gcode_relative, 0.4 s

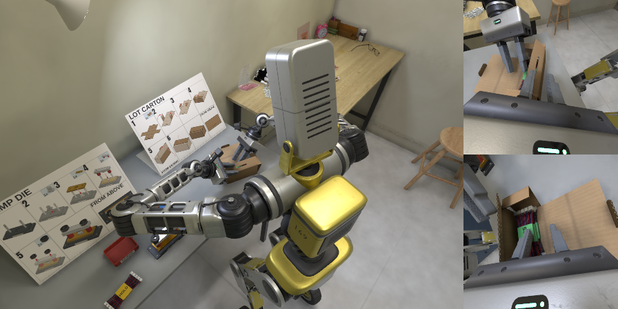R 417 -39 41, -8 69 -72, 95 -16 -26, 37. L 349 27 93, 0 -83 -55, -96 17 -24, 24. Base. Camera -273 435 991, 57 -37 -74, -56 -83 -1

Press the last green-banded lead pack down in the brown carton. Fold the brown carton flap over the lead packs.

T1 G91 G1 X0.5 Y0.0 Z-0.1 A0.0 B0.0 C0.0 S36.4
T2 G91 G1 X7.3 Y-0.9 Z-15.6 A0.0 B0.0 C0.0 S23.6
